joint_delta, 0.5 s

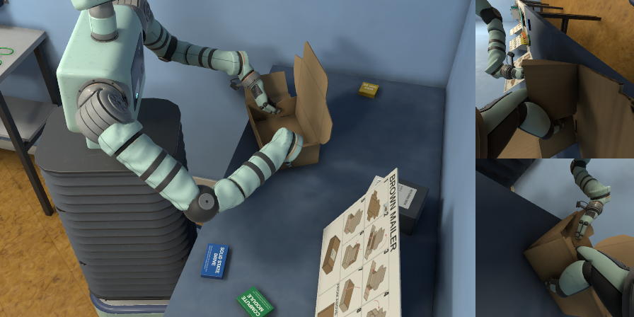R joints 47 31 -43 85 95 -74 -46, 502 -50 24, 28 6 -96, -21 98 0, 4, tips 12 33 103, 18 49 105, 4 50 104. L joints 12 38 -21 114 60 -52 -58, 480 180 37, 74 5 -67, -7 100 1, 0, tips 12 -33 103, 16 -43 105, 4 -41 104. Torso joints 259. Base. Camera 412 -1186 1173, -4 71 -70, 100 1 -4

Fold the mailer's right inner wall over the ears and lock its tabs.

R424496531562378586428496t502515495i499488495m500496498 L502498499495499502497501t500476488i501515493m501516488 B500500500
